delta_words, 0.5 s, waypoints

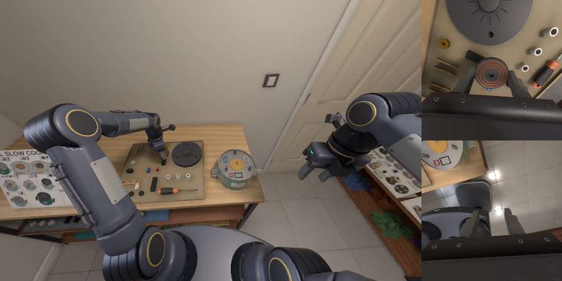R 295 370 200, 0 100 0, 99 0 -11, 48. L -262 609 471, 0 100 0, 45 0 -89, 63. Base. Camera 1593, 0 74 68, 100 0 0

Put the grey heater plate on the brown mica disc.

R right 0 tipaway 0 L right 180 up 53 near 30 ccw 1 close 11 B500500500
